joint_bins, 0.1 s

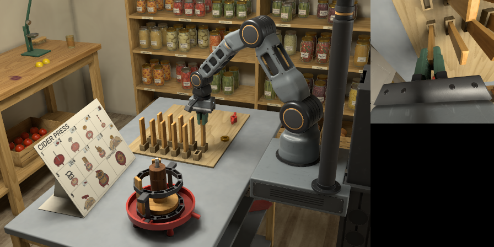R joints 17 29 108 1 43 72, 480 -130 154, 1 0 -100, 100 1 1, 9. Torso joints 591. Base. Camera -177 1420 971, 39 -81 -44, -91 -41 -5

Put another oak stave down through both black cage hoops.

127 122 127 128 134 129 19 128 128 128 128
